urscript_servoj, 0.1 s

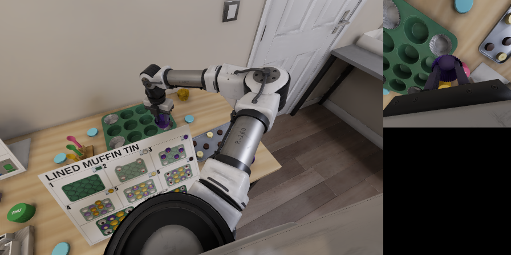R joints 53 101 -103 104 -82 76 -96, 735 -26 116, -1 -1 -100, -58 -81 1, 34. Torso joints 684. Base. Head -16 52. Camera 242 -21 669, 59 -17 -79, -28 -96 0
servoj([0.9311, 1.7667, -1.7928, 1.8221, -1.4319, 1.3204, -1.6718])
rq_move(175)
set_torso([0.684])
set_base([0.000, 0.000, 0.0000])
set_head([-0.2807, 0.9084])

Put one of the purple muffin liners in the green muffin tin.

servoj([0.8239, 1.7317, -1.8205, 1.7651, -1.4601, 1.3033, -1.6171])
rq_move(172)
set_base([0.000, 0.000, 0.0002])
